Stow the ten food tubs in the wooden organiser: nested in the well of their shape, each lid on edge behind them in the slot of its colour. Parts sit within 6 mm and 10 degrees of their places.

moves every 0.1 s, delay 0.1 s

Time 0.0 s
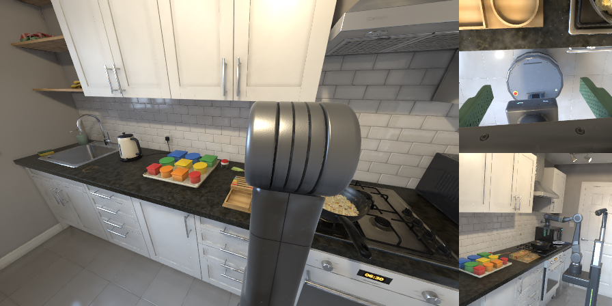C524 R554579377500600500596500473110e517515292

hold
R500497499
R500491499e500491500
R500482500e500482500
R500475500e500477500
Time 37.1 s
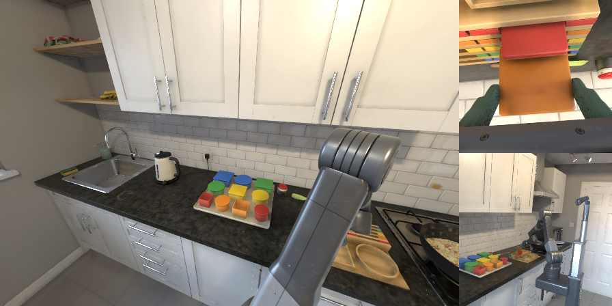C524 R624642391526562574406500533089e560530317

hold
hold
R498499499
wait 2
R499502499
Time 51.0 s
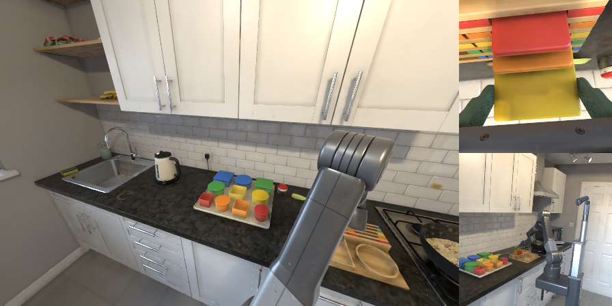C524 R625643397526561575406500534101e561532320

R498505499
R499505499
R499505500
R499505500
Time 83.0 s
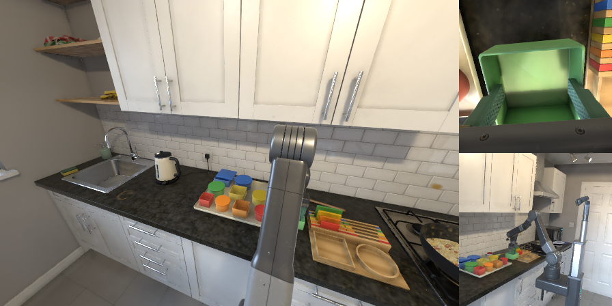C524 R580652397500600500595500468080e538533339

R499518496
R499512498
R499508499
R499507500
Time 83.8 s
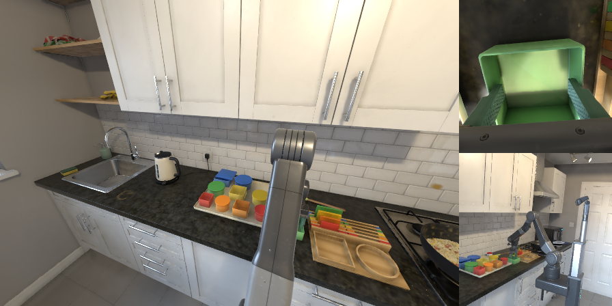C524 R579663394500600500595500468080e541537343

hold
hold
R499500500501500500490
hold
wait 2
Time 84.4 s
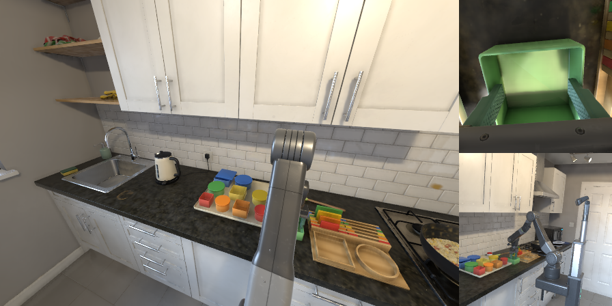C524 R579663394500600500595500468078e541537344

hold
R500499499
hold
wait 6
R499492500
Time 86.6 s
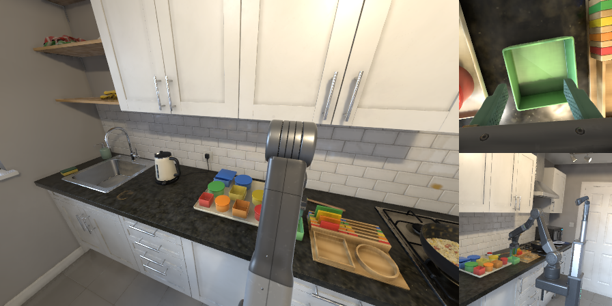C524 R575648395508599509590496458081e534529333

R464487506513516489500
R466491505512515490500
R469492504511514491500
R471494504511513492500
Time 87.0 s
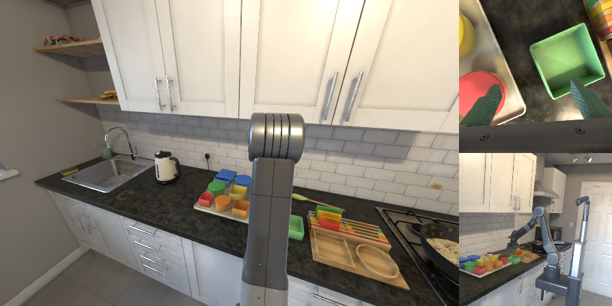C524 R560642398528594522577491437087e522523325

R471494504511512492500
R470494504511513491500
R468494505511514491500
R466495506512515491500
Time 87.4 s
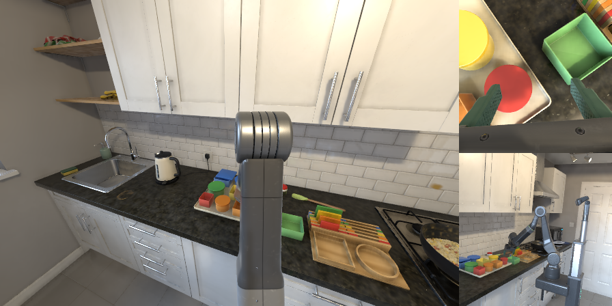C524 R548640400545585529563493423087e515522323

R466494506512515490500
R473497505511512491500
R483501505508509494500
R494502503505506497500
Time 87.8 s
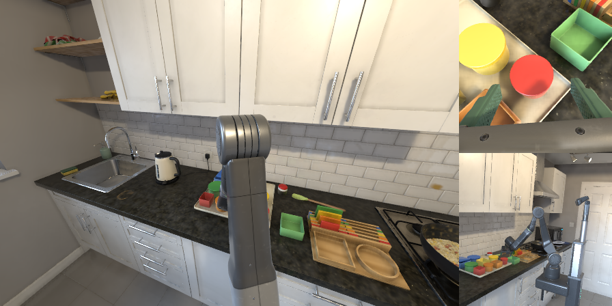C524 R535638403561572531547499412087e506524327

R499501501
hold
hold
hold
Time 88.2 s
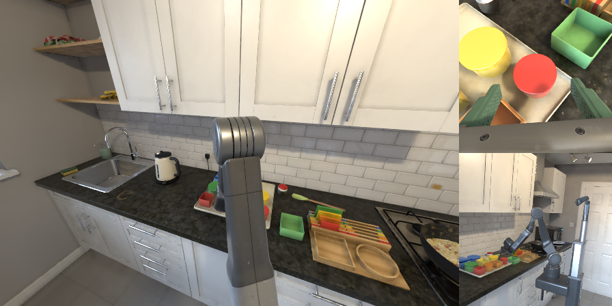C524 R534639404564570531543501410087e504526330

hold
R501500498
hold
hold
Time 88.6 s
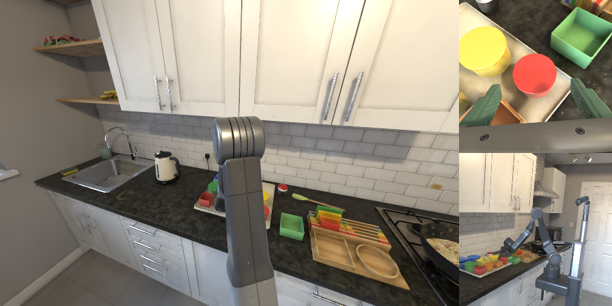C524 R534639403564570531543501410087e504526330

hold
R506507503
R512515506
R515520508
R514520507
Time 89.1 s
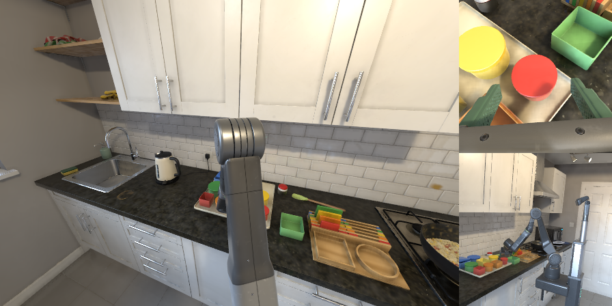C524 R537642405564570531543500410087e505528333

R511519505
R509517504
R506514502
R504511501
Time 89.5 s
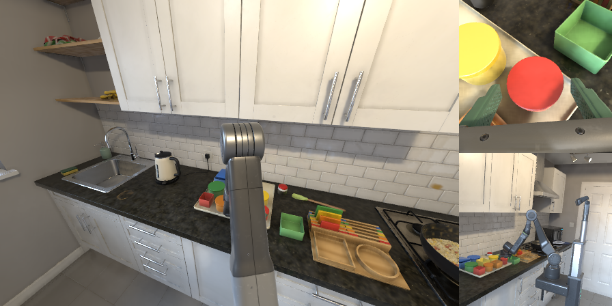C524 R541651407564570531543500410087e507532342

R502506500
hold
hold
hold
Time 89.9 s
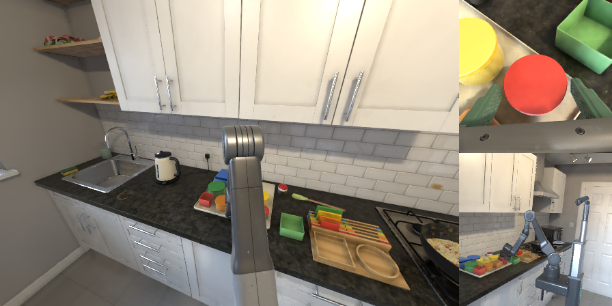C524 R543654408564570531543501410087e508534344

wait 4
R500499499499500500483
hold
hold
hold
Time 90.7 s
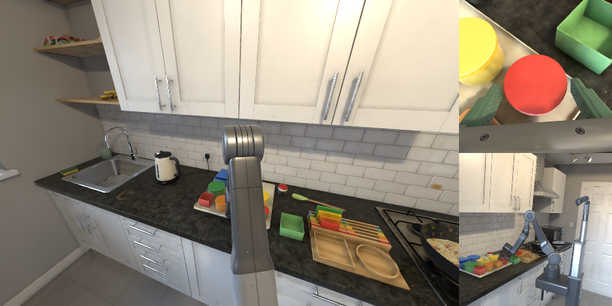C524 R542654408564571530543500410087e508534344

hold
hold
hold
hold
R500491499
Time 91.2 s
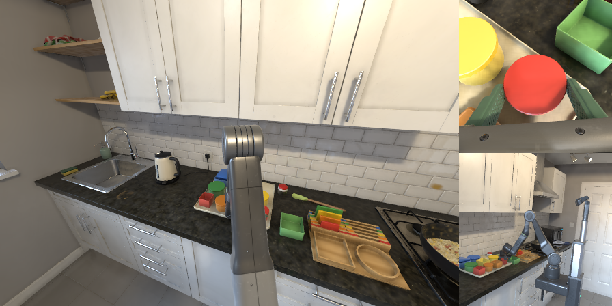C524 R542654408564571530543500410077e508534344

R502484498500502501500
R510480495501509504500
R520482491501516507500
R534483485501523510500
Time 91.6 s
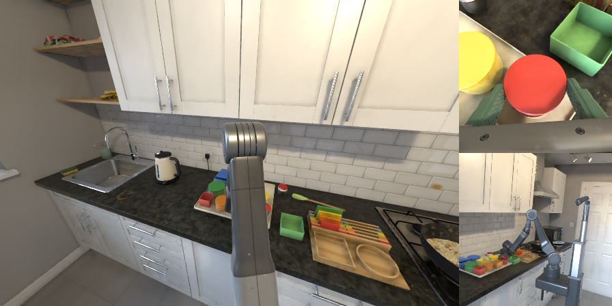C524 R545647407563573526536502407077e508531340

R547484480502529512500
R555486477504532515500
R557488477505533516500
R558490477507534517500
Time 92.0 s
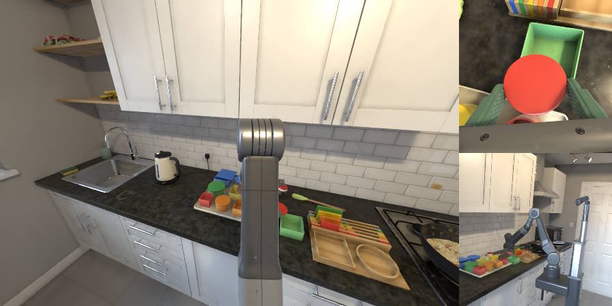C524 R565641399553585504493509401077e517528335

R558492478509534518500
R558493479512533518500
R557494480513533517500
R557495481515532517500
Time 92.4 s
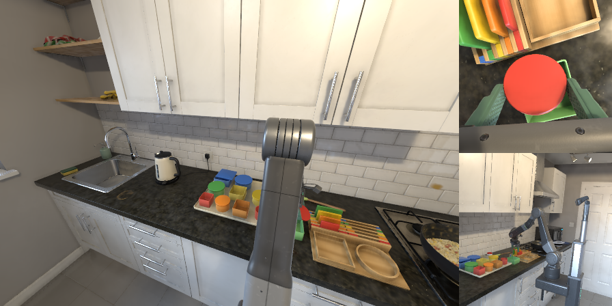C524 R589639390528596497444514418077e531527331

R557496482518531516500
R558497483520531514500
R559497484521530513500
R560498485522529511500
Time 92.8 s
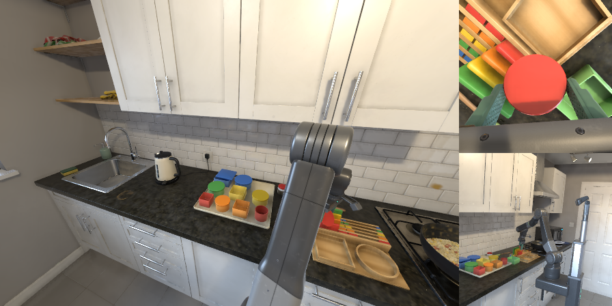C524 R614637383507599515411513457077e547529326

R561499485524528509500
R561501485525527507500
R561504485525526506500
R556508487523524503500
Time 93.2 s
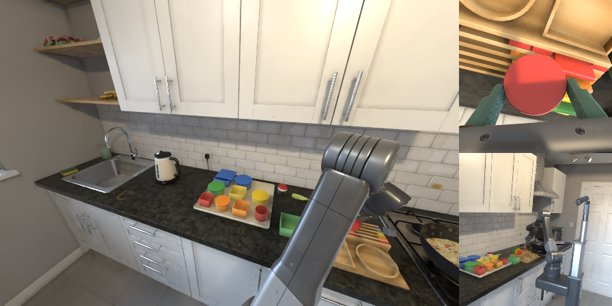C524 R640638377507588546400507500077e563533319

R547511489521521501500
R531513492517517500500
R518514495512512500500
R506509498506507499500
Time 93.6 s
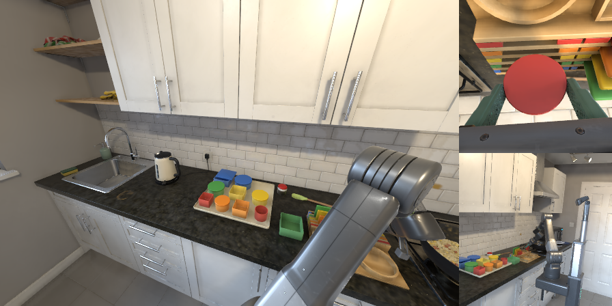C524 R658643374521573565405501530077e576539314

hold
R498499500500500500500
hold
hold
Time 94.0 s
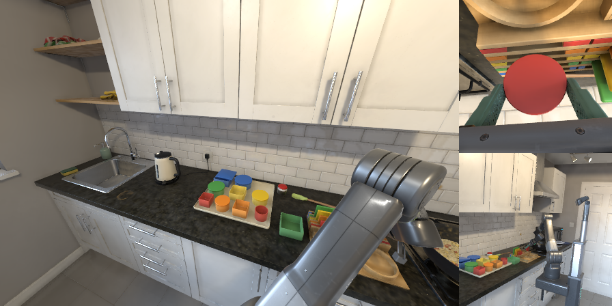C524 R660645373524571567406500533077e578540313

hold
R498499500
R497499500
R496499500
R497499500
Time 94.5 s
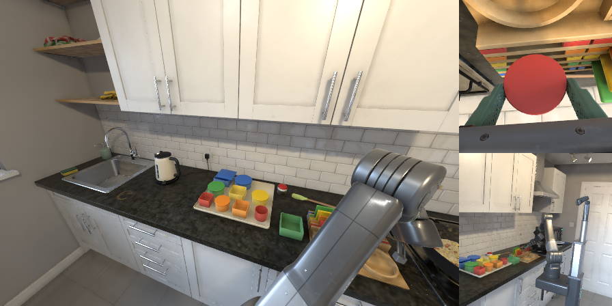C524 R659645373523571567406500533077e578540313

hold
R499499500
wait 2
R499502500501500499500
R499504500
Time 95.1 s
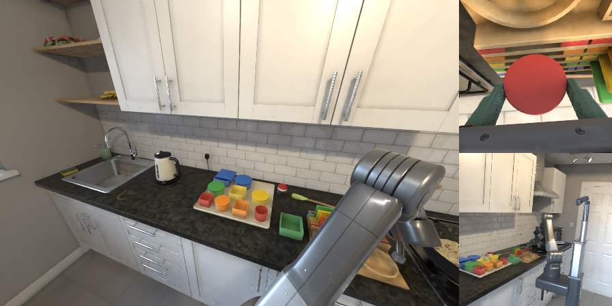C524 R659645374523571567406500533077e578540313

R499505500
R499504500
R498505499
R498505499
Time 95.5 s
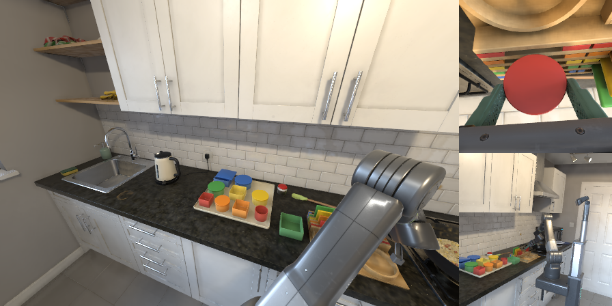C524 R659647374524570567406500533077e579541314

R499505499
R499505500
R499505500501500500500
R499505499
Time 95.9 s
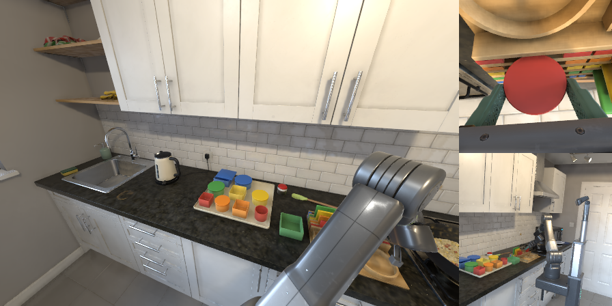C524 R659650374524570567406500533077e580542314

R499505499
R499504499
R498504499
R498505499
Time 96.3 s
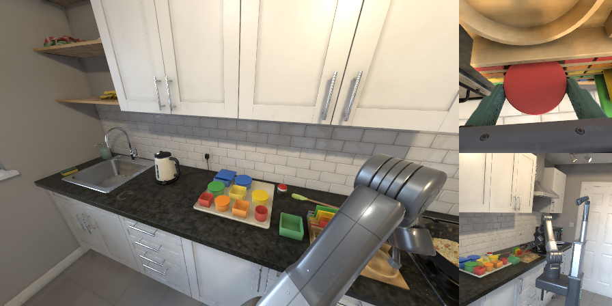C524 R659652374524570568406500533077e582544314

R499505500
R499505500
R499504499
R499504499
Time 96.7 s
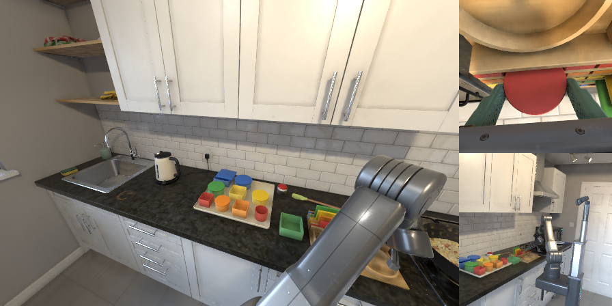C524 R659655374524570568406500533077e583545315

R499505499
R499505499
hold
hold
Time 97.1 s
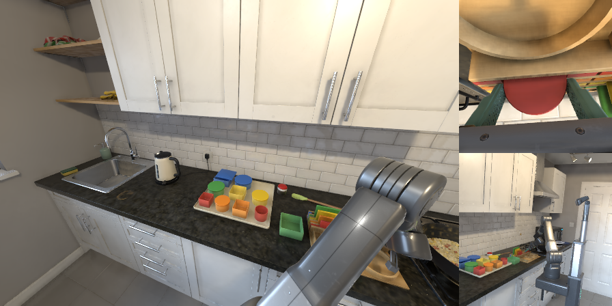C524 R659657374524570568406500533077e584546315

R498499500
hold
R499499499500500500522
R499499499
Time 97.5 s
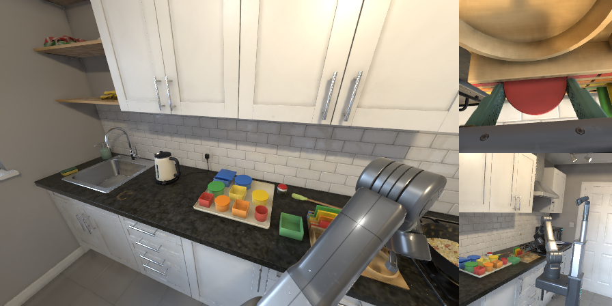C524 R659658374524570568406500533077e584546315

hold
hold
hold
hold
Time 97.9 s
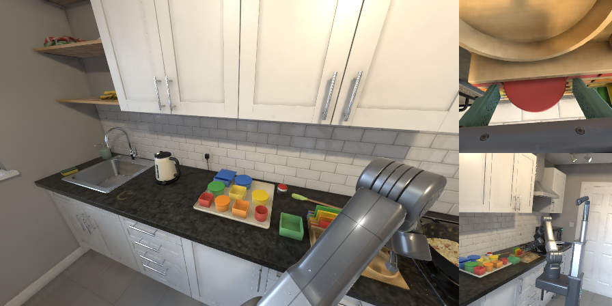C524 R659658374524570568406500533099e584546315

hold
hold
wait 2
R500499499
hold
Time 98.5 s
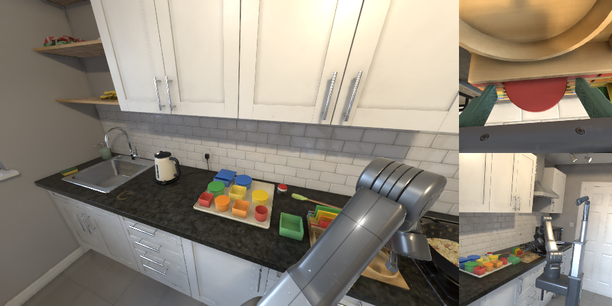C524 R659658374524570568406500533099e584546315

hold
hold
R497489495
R496479491
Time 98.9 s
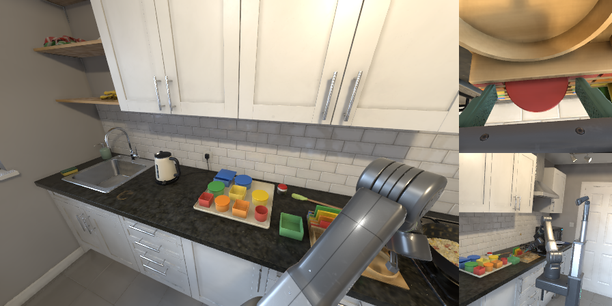C524 R659657374524570568406500533099e584546315

R492468488
R485465488497497500500
R465473496490489498500
R445487506483481496500
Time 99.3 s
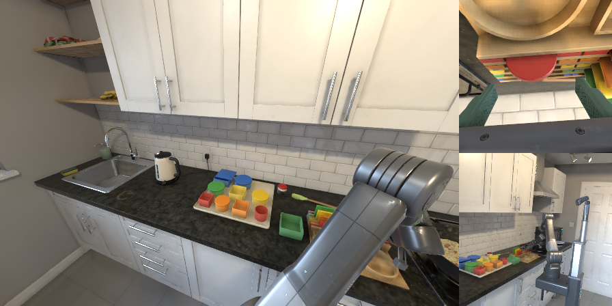C524 R654645369522572566405501530099e577539311

R433495512479476493500
R431498513478473492500
R431499514478472490500
R432499514479471488500
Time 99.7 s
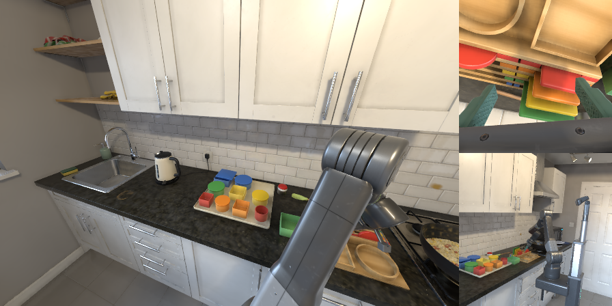C524 R628643374510587548401515492099e560530315

R432499515481471487500
R434498515482470485500
R435498515483468484500
R435498515485467483500
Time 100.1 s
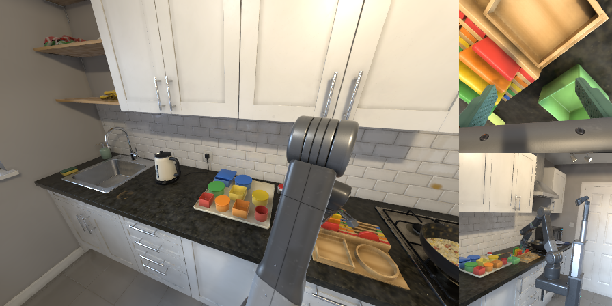C524 R600642380513596526420526446099e542524319

R436497516487467482500
R436497517489466481500
R437497519491465481500
R437497519493464481500
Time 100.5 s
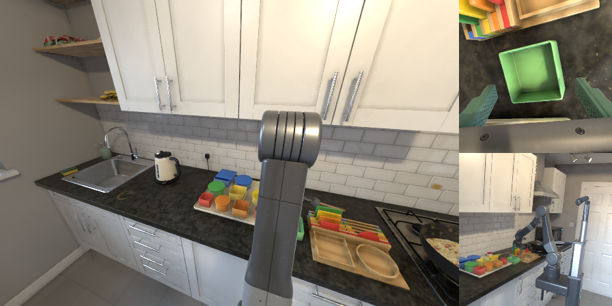C524 R573641388529594518464528411099e527521319

R437496520495464482500
R436496521496464482500
R436496522497464483500
R436497522498463484500
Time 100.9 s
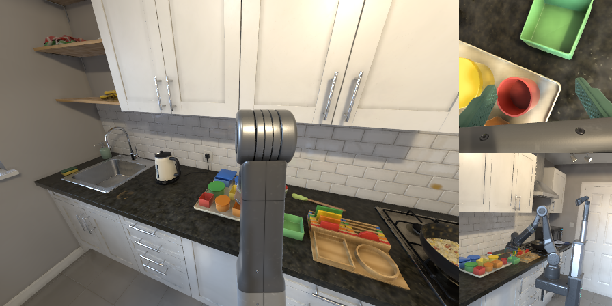C524 R546639397542586530522523405099e515521319

R435497523499464485500
R434496523500465486500
R434496524501466488500
R435497523502467489500
